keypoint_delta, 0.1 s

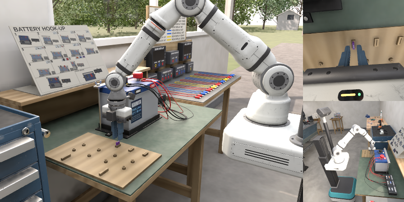R -130 432 931, 0 100 0, 86 0 -51, 16. Base. Camera 487, 0 30 96, 100 -1 0

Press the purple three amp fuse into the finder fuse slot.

R501513500500501500500501500 B500500500
